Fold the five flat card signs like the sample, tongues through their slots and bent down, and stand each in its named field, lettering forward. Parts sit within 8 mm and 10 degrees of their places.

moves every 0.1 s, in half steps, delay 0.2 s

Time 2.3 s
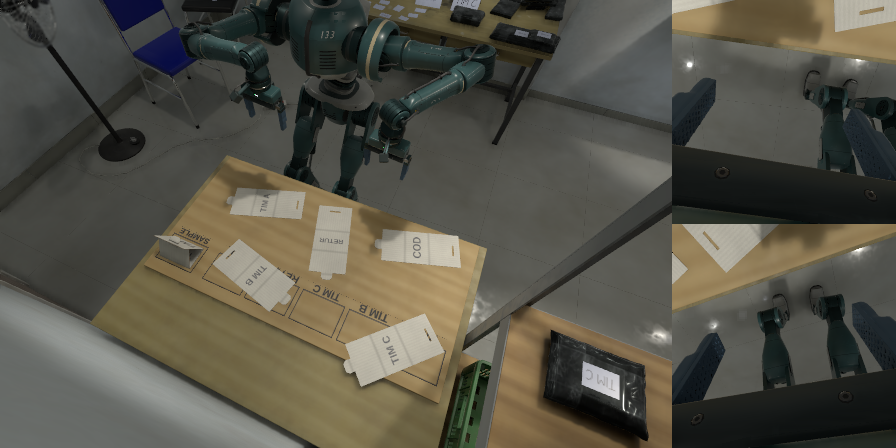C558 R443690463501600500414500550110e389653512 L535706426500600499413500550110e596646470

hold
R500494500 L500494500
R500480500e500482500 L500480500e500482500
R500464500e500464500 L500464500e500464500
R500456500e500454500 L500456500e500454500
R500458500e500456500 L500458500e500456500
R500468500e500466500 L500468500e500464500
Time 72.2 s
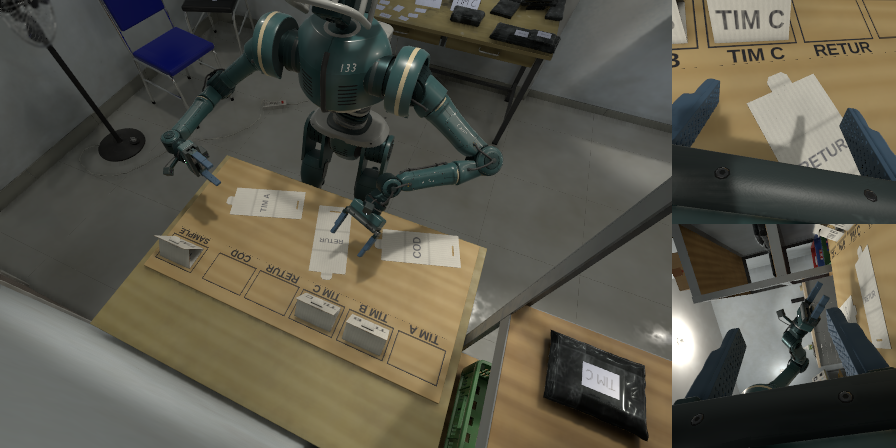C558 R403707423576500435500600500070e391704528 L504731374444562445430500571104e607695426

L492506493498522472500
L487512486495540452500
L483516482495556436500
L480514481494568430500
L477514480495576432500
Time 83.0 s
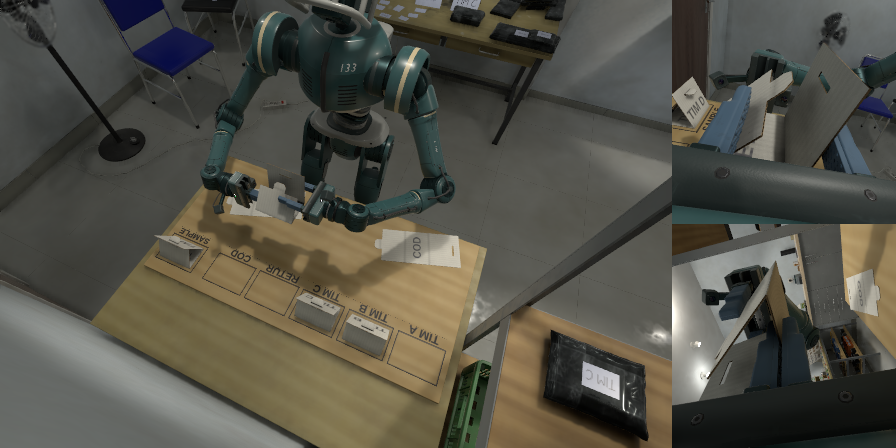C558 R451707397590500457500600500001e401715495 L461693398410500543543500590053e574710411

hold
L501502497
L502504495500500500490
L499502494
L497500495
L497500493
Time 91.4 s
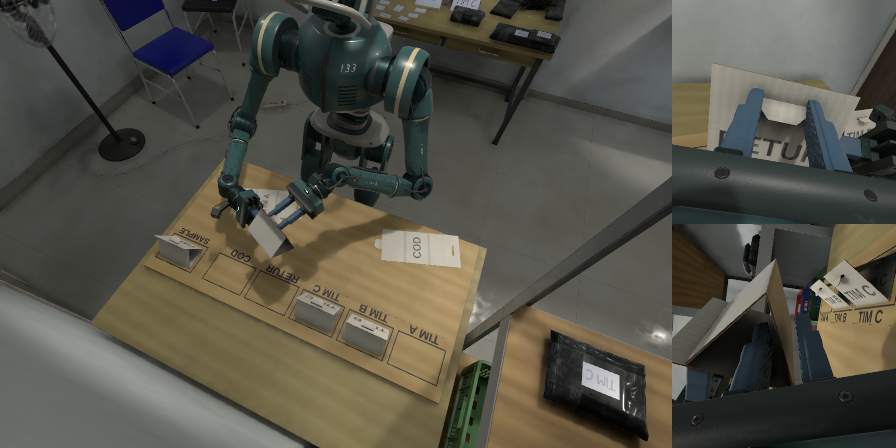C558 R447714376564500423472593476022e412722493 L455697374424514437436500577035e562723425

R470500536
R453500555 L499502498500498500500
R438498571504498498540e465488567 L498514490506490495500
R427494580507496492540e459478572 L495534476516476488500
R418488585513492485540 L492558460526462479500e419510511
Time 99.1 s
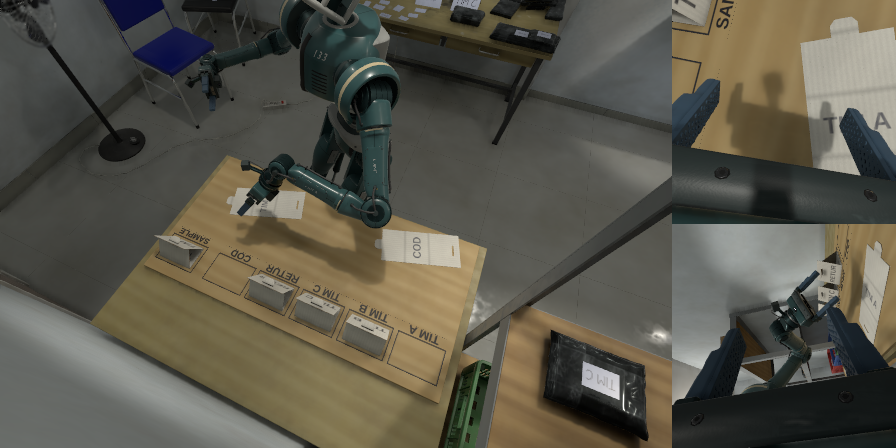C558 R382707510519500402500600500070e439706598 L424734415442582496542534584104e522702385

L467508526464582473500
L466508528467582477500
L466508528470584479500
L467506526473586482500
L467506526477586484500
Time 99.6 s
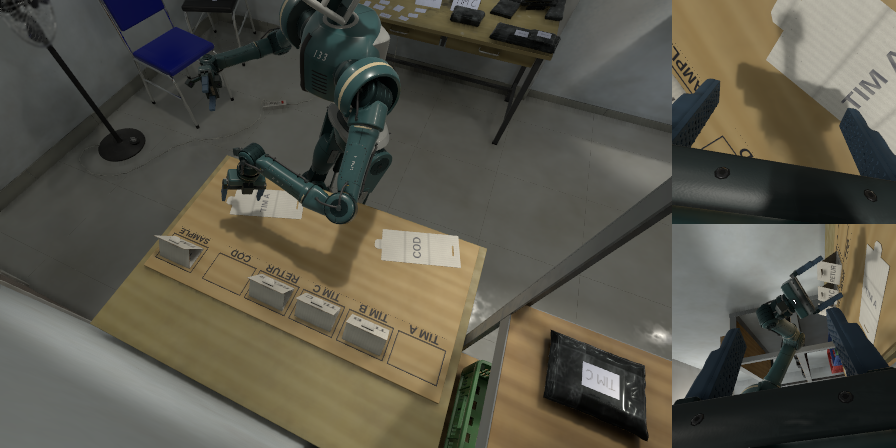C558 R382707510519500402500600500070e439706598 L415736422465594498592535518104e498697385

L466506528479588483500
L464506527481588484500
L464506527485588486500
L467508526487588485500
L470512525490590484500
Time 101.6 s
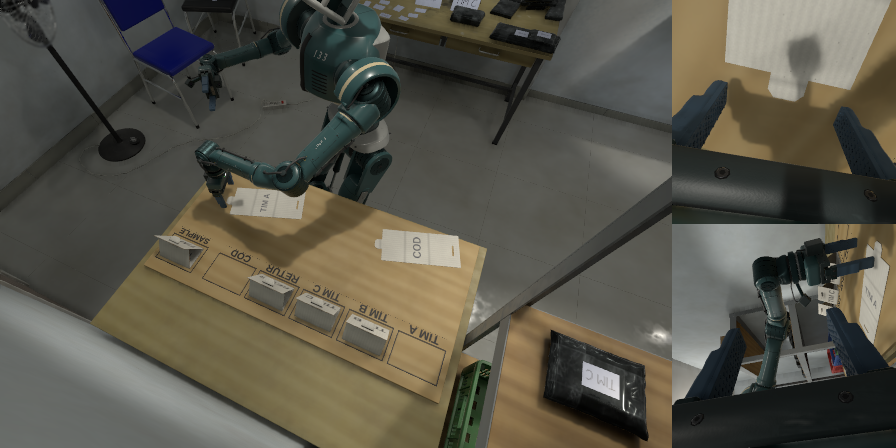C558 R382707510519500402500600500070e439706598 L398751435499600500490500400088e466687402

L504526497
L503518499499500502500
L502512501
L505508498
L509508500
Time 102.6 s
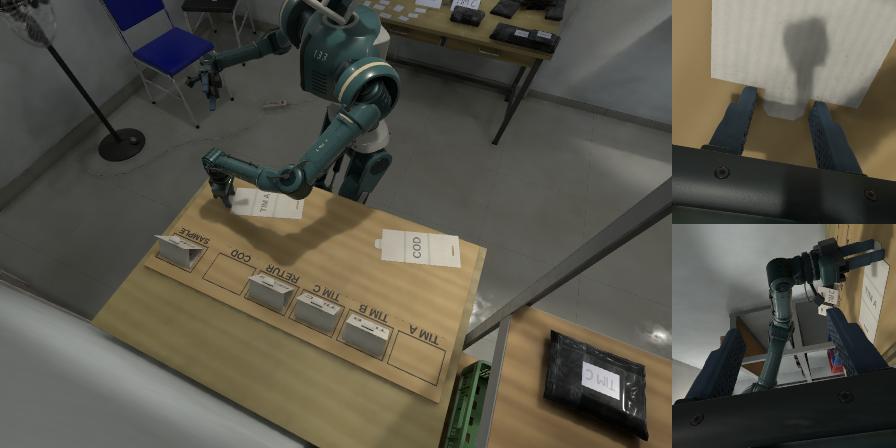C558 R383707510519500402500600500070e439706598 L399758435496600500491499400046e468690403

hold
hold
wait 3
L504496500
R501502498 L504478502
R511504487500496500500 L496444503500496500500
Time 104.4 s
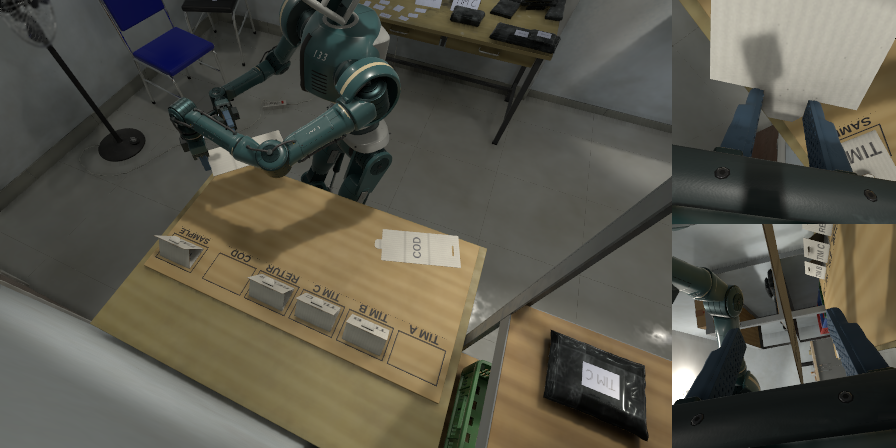C558 R409719477543500410499600500070e437717582 L388717444498600499540500409035e456674409

R518492464500500500460
R508496484
hold
hold
hold
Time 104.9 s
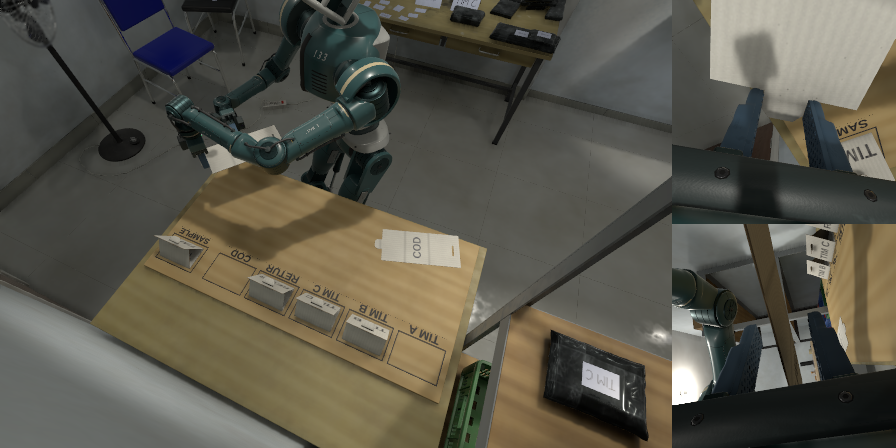C558 R415717465544500410499600499036e437720574 L387717445498600499544500410035e454673411

hold
R500500500
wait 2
B500501502
B498505509
B496510518
B494515528
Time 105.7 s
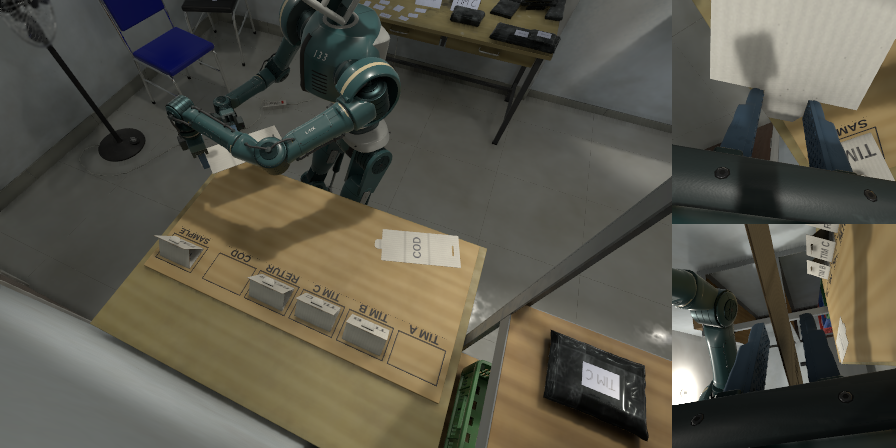C558 R415717465544500410499600499028e437720574 L388717444498600499544500410035e455673411

L501500498 B492520537
B490525545
B488529553
B487531558
B486533562
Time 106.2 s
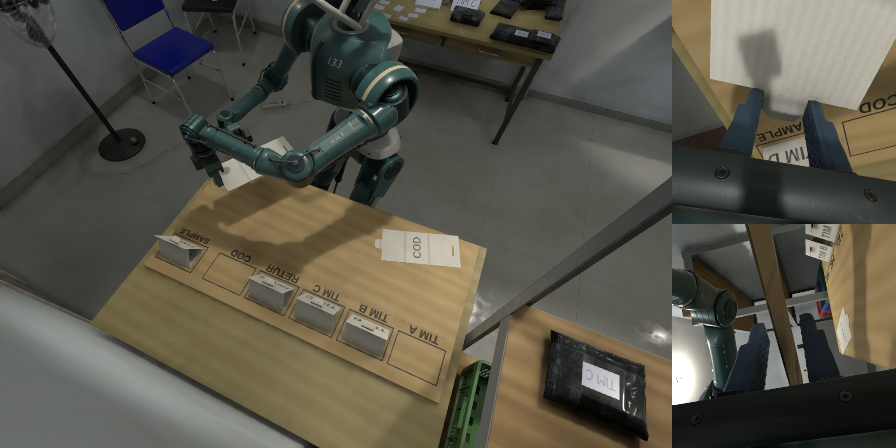C558 R429717446555500417499600499028e436720559 L404717422498600498555500417035e472673399

B486535565
B485537567
B484537568
B484535566
B485534564
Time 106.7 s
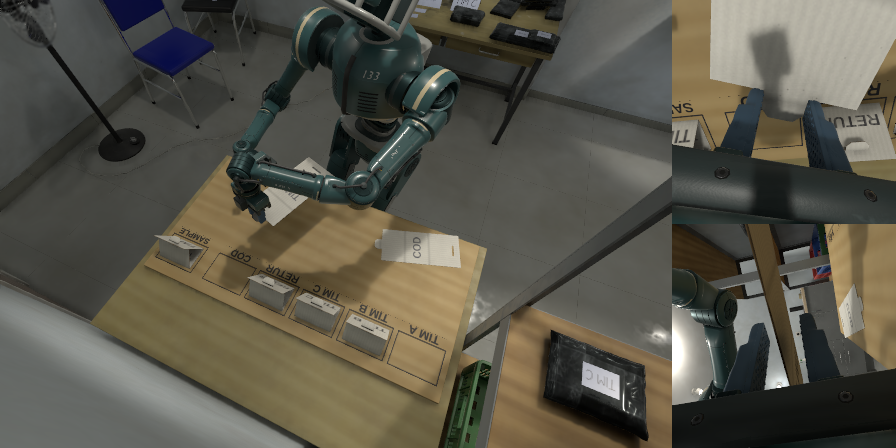C558 R460717417573500432499600499028e441720529 L442717388499600498573500432035e513673382

B487532560
B488529554
B490525547
B492521539
B494517531
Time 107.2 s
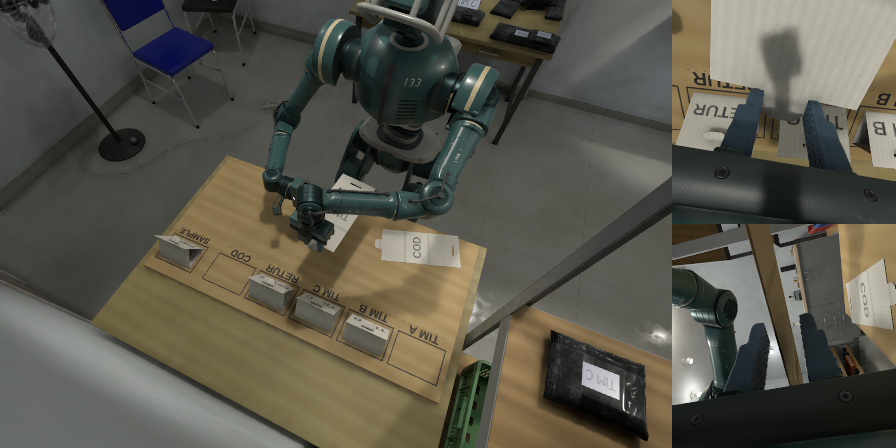C558 R496717397587500450500600499028e452720502 L484717365499600498587500450035e556673375

B495512522
B497507512
hold
hold
hold
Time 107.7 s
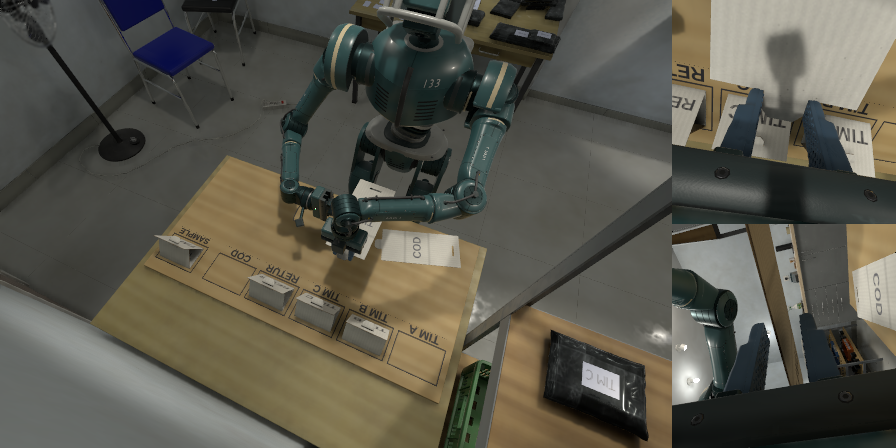C558 R510717392591500458500600499028e459720490 L502717359499600498591500458035e575673375

hold
hold
R500500500500500500472
hold
hold
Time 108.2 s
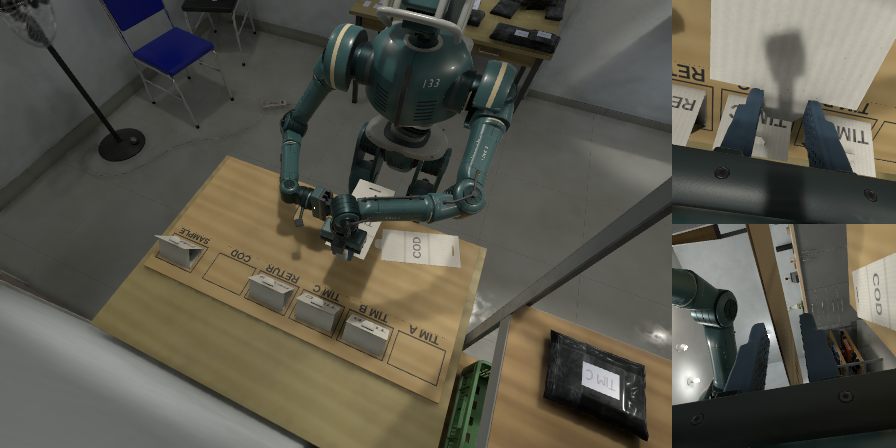C558 R510717392590500457500600499028e459720490 L502717359499600498590500457035e575673375

hold
hold
hold
L500500500500500500513
hold
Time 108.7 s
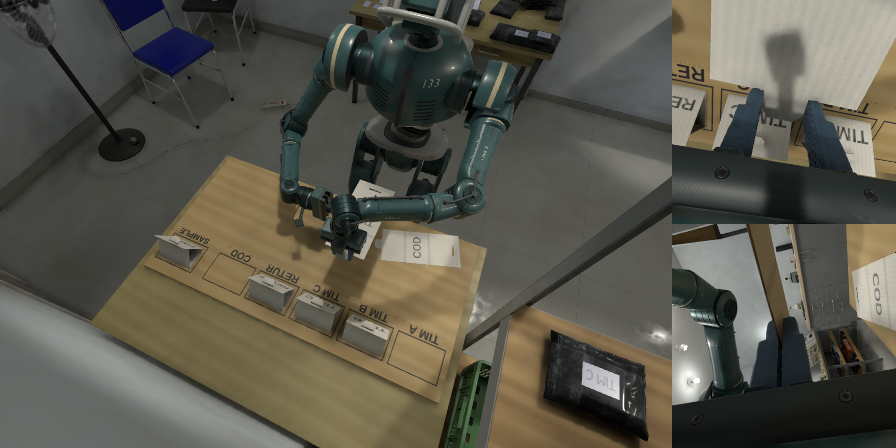C558 R510717392590500457500600499001e459720490 L502717359499600498591500457035e575673375

hold
hold
L502496499503498501540
L505484496505496502540
R498498496 L519472493516488506540
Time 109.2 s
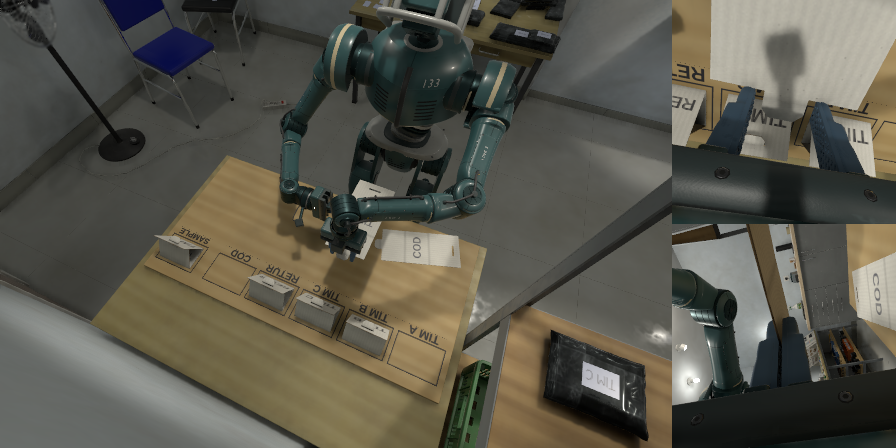C558 R510717392591500458500600499001e459720490 L502717359499600498591500457053e575673375

R497494495 L541466492532476512540
R496490491 L566470494550462519535
R495488485 L589478497569450525500
R494486483 L599488501579444528500
R494484483 L596500508581442529500
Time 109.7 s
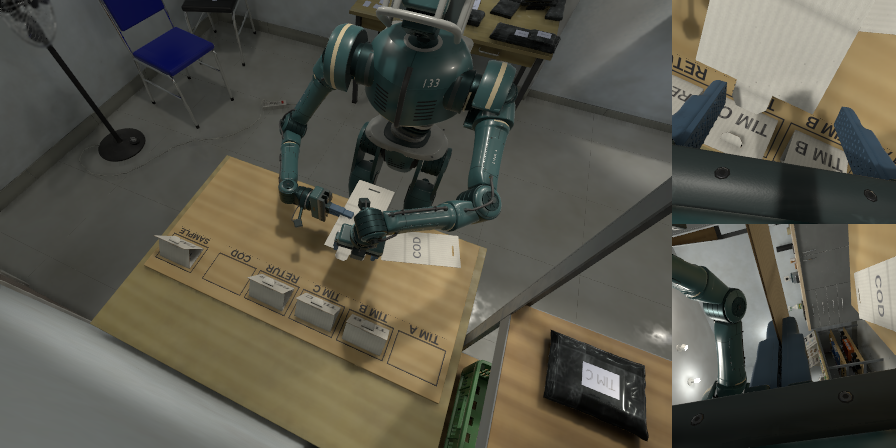C558 R509716391590500457500600499001e458720489 L512710358486596525596519481098e584675372

R490484483 L581514522581442529500
R490484483502500499500 L563530537581440529500
R492482482 L536536545581440529500e603590580
R492484484 L505528548581442529500e579584589
R492484482 L470512545577446528500e545578589
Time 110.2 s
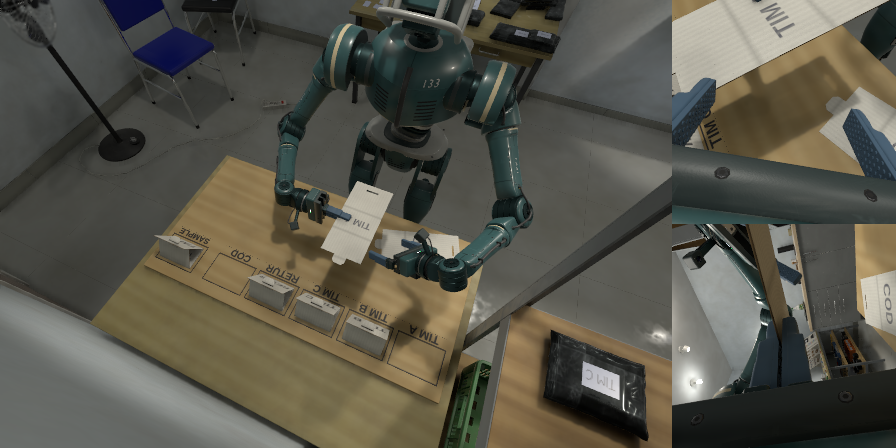C558 R507712386591500457500600500001e457718484 L533713363439551561579531553110e617696379

R492484484 L436494538564454524500
R492484484 L419482531548466518500
R494490487 L420476528527480510500
R496494491 L434470524513490505500
R498496496 L458464515
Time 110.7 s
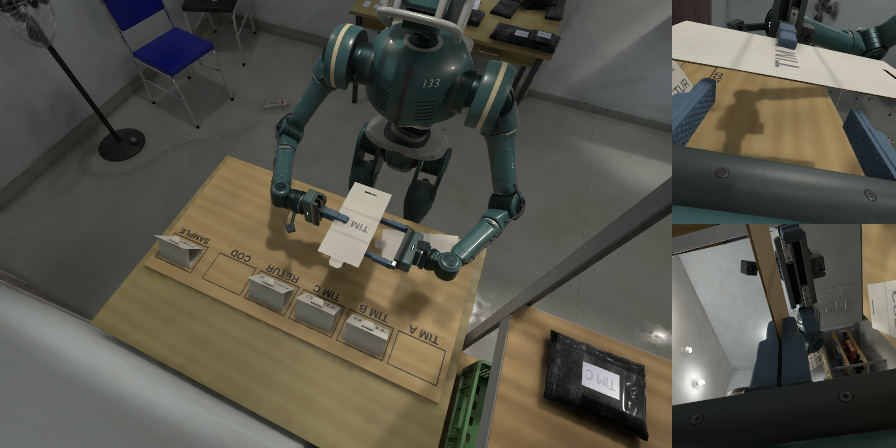C558 R505707381591500457500600500001e456717479 L520713373411502545545502589110e626714399

L480458509
L495452509e509486485
L502446514
L505444520
L507454519499502503460
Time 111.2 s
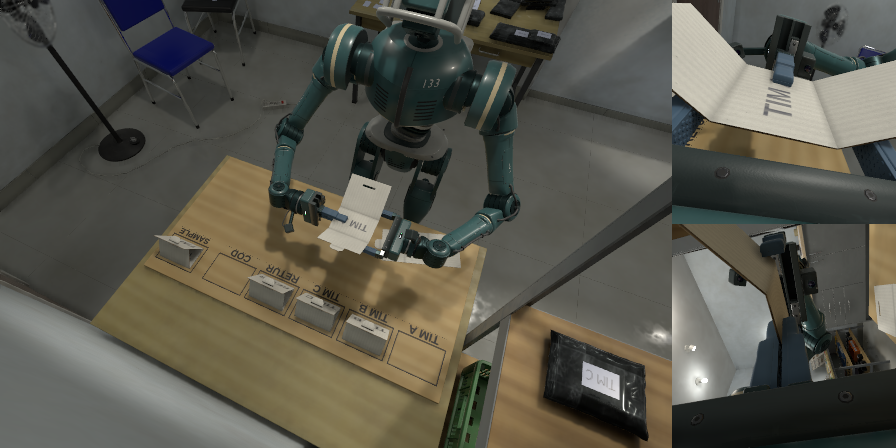C558 R504705381591498458501600498001e456716478 L513703376409501542542499591110e622715399

L508466516498502501490
L506474513500500500460
L505484506500500500460
L503492503500500500490
L501498502500500500490
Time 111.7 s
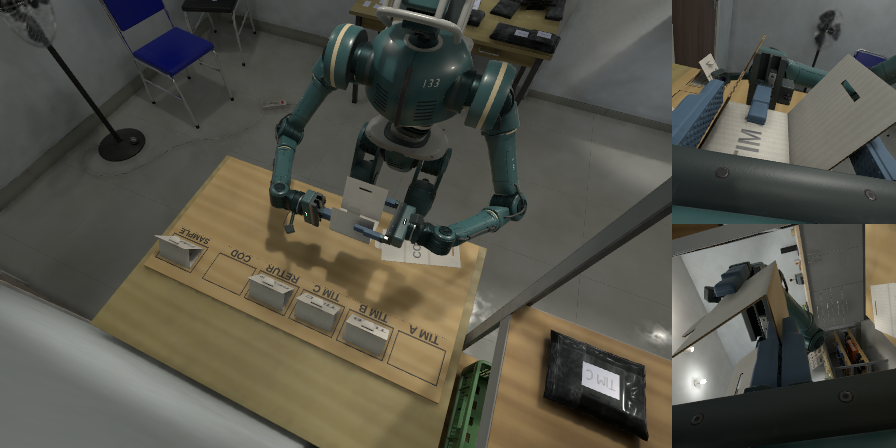C558 R504707381591499458500600500001e456716478 L514693381409501542542500591093e625713397

L501500502500500500490
L500502500500500500490
R500500500 L500502500500500500490
L500502500500500500490
L500500500500500500490
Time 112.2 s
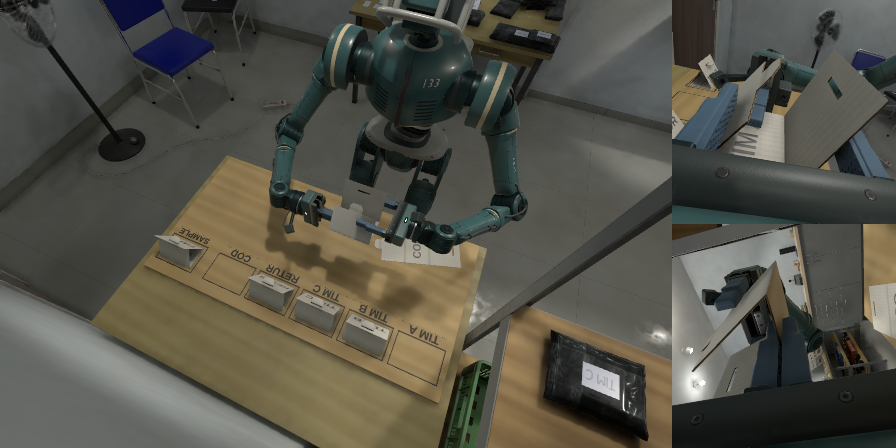C558 R504707381590500457500600500001e456716478 L515693381409500542542500591071e626712397

L500500500500500500490
L500500500500500500490
L500500500500500500490
hold
hold
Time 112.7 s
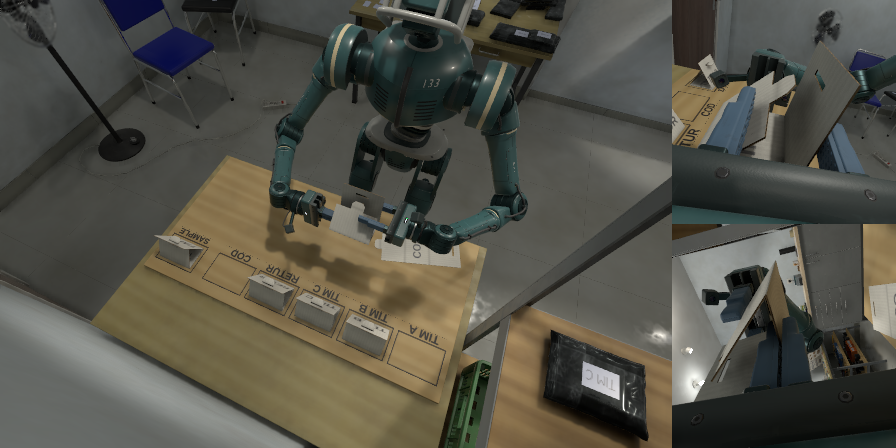C558 R504707381590500457500600500001e456716478 L515693381409500542542500591046e626713397

L496502500
L493502499500500500490
L494502496
hold
L497500495
L496500491
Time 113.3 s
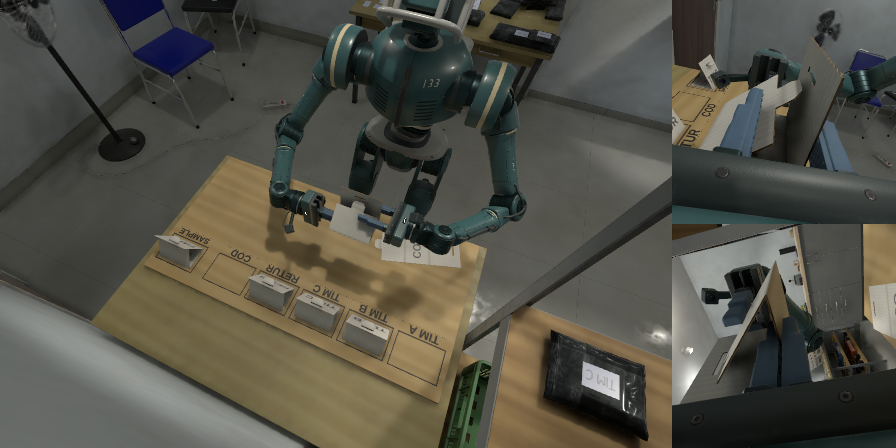C558 R504707381590500457500600500001e456716478 L514693381409500542542500591036e625713397

L494500487
L494500487
L496500491
L495500494
hold
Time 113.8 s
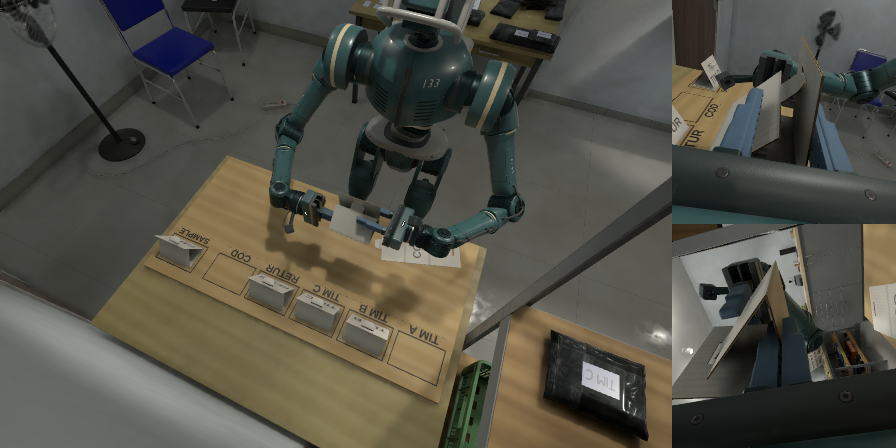C558 R504707381590500457500600500001e456716478 L513693378410501543543500590036e623712396

hold
L500500500
hold
hold
L498500496
L497500495
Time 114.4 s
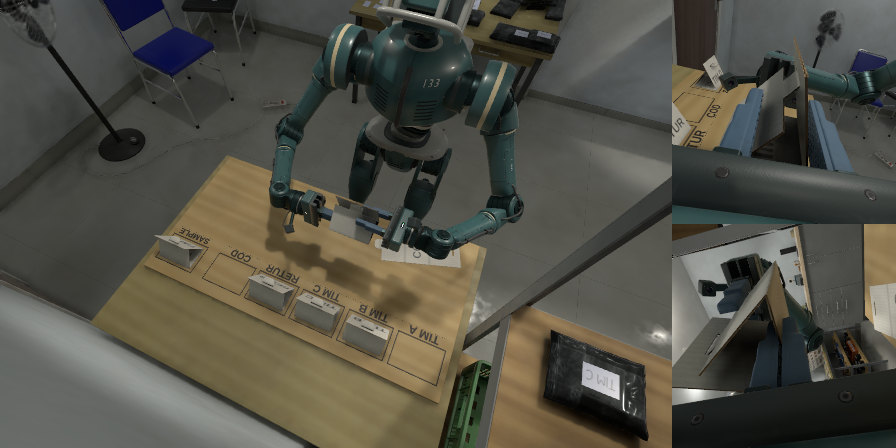C558 R504707381590500457500600500001e456716478 L512693377409500542542500591036e622712395

L494500492
L492500488
L494500487
L496500491
L497500495
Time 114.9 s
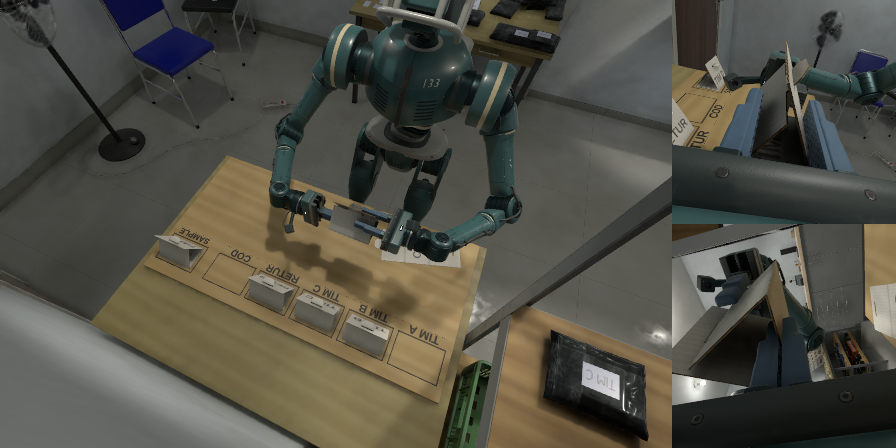C558 R504707381590500457500600500001e456716478 L511693375410500543543500590036e621712395

L498498496
L499496498
R502502499498500501500 L501492497500502500510
R499504494497504503500 L505478491498502501500
R496504486495508504500 L510464484495502498500e506474475
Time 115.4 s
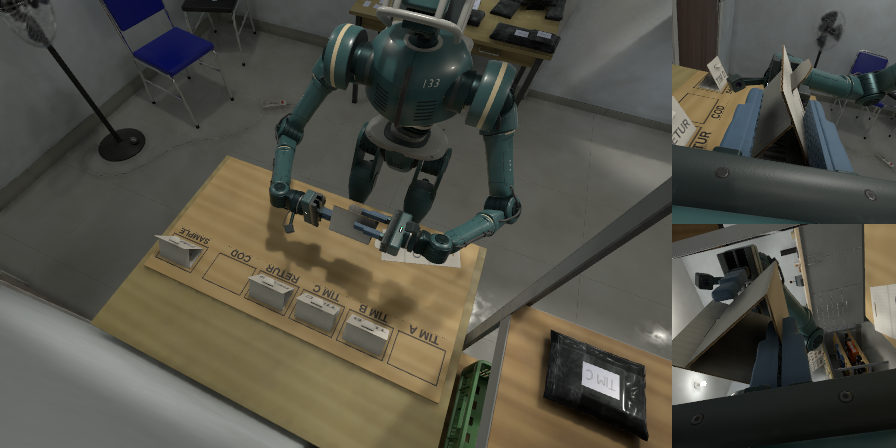C558 R504707381590500457500600500001e456716478 L511693374410500543543500590036e620712394

R495506480494512505500 L514452478491494486500
R495510476494516505500 L513454476487484473466
R497510475492518506500 L508474479484472461500
R497508475490518507500 L501494484483460453500
R495508476492516506500 L497510488482454456500
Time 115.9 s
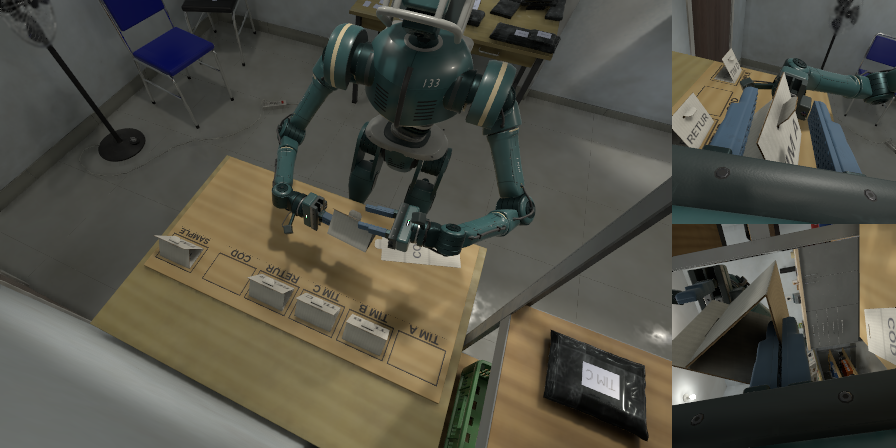C558 R504709376585501448496600495001e457717479 L514683369408516536536502593040e624703387

R495510476492516506500 L496518491482452460500
R495512474493518508500 L496520491487448473500
R497510475493518508500 L498516490491442491500e487514501
R497510475492518506500 L498514490494438511500e484552523
R497510475492518506500 L499510489496438526500e477580541
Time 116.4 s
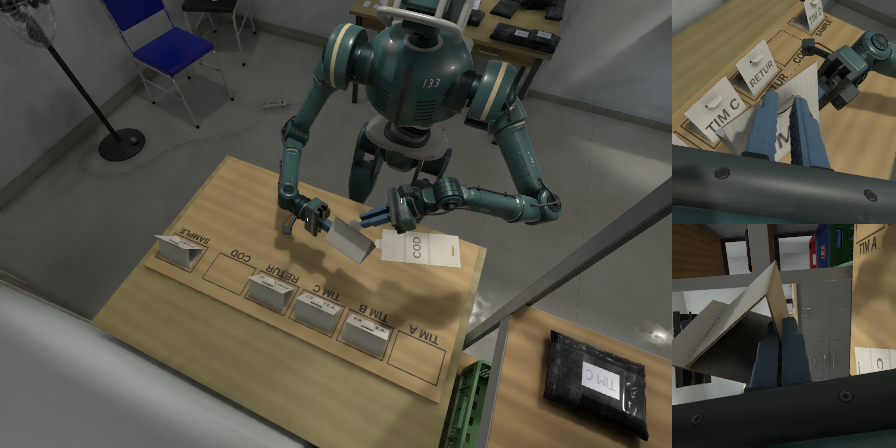C558 R503711369576502435488599488001e461720479 L513686366413549490494510599012e630687379

R497510475492516506500 L502506486499440531500
R499510478494514505500 L506506484501444530500
R497508484495512504500 L508504483500456524500
R499504489497508503500 L507504486499472518500
R499502494 L505502491500486509500
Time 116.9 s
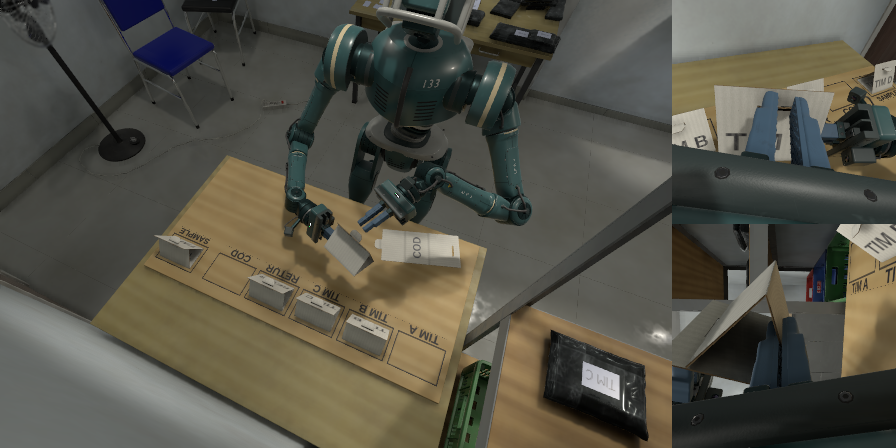C558 R502714363566500425481597483001e465722478 L513688364422529445443503582012e623707389

R499500498498502501500
hold
R500500500
hold
hold
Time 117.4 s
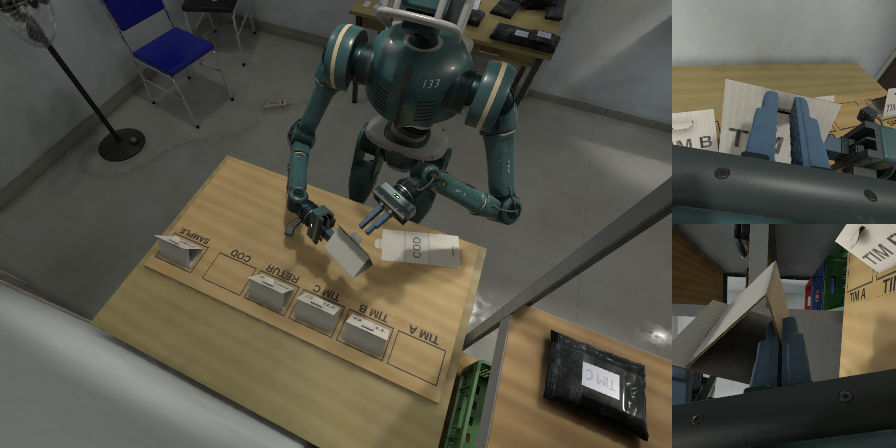C558 R502714362564500423479596482001e466723478 L514689362426525438436500577012e621713395

hold
L497500499
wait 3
L490502493
L481504487
L475504485
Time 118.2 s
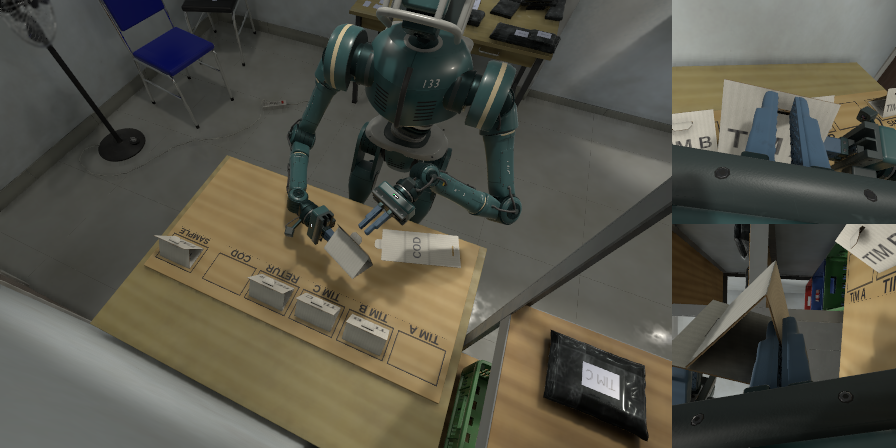C558 R502714362564500423479596483001e466723478 L514689362426525438436500577012e620713395

L478506486
L490510492
L501516502
L508520507
L508522507
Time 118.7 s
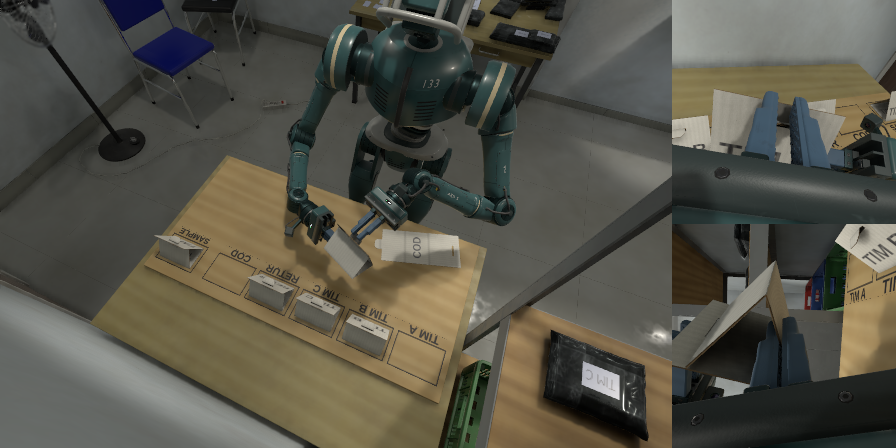C558 R502714362564500423479596483001e466723478 L509691359426525438436500577012e616713394

L504524505
L501524502
L498528496
L495524494
L495516494
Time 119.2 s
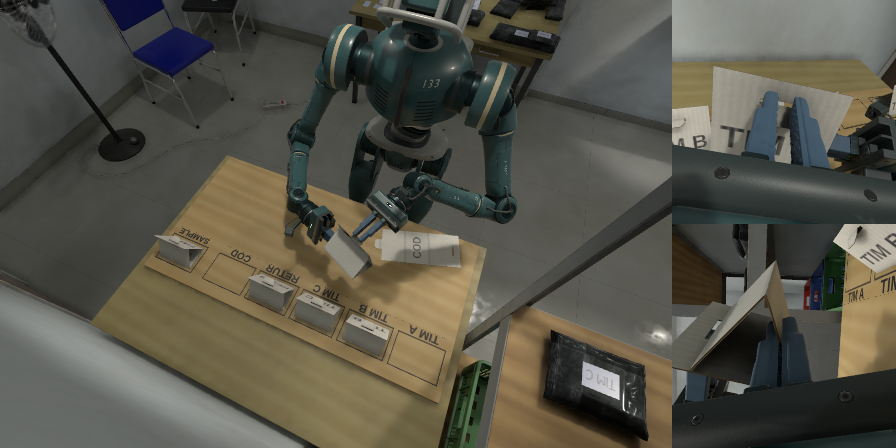C558 R502715362564501423479596483001e466723478 L510696360425525438436500577012e619715397

L494506496
L496500495
L496498495502500499534
L497496497
L497496497
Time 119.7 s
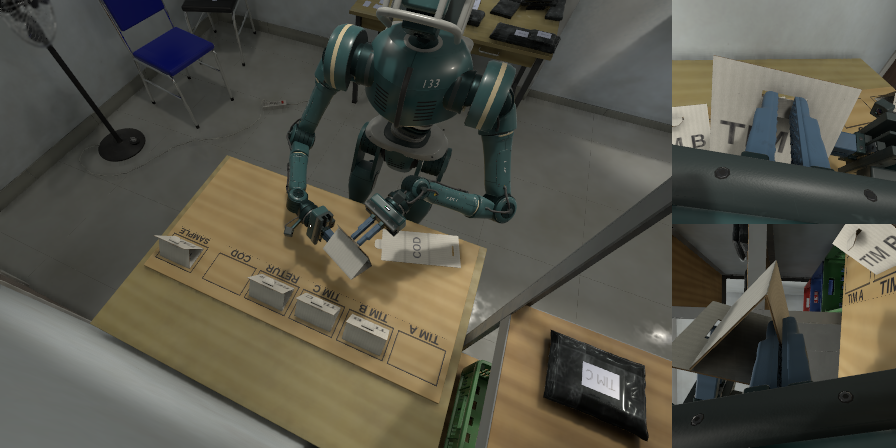C558 R501715361563501423479596484001e466723478 L509698359425525438436500577012e619716398

hold
hold
hold
hold
L499498498
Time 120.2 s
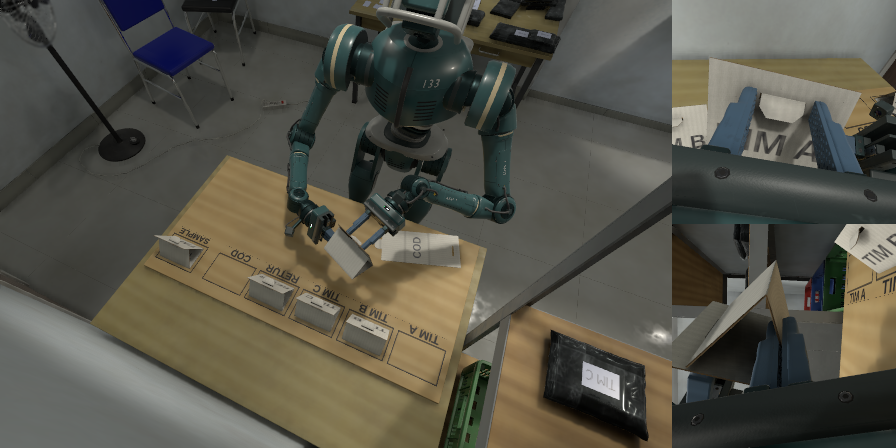C558 R502714362563500423479596483001e466723478 L509698359425525438436500577046e618715398

L499496498
L498496496
L497496497
hold
R501500502500498500500
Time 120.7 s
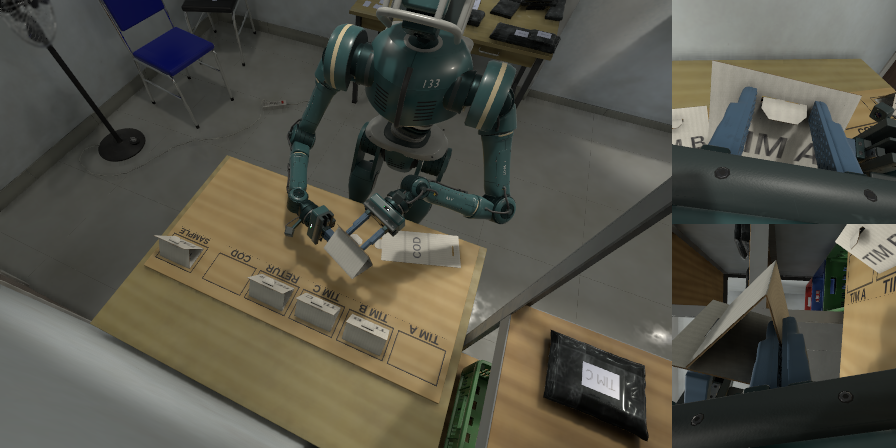C558 R502714362564500423479596483001e466723478 L509697358426525438436500577046e618715397

L500498500500500500486
hold
hold
hold
R500500500 L499502498
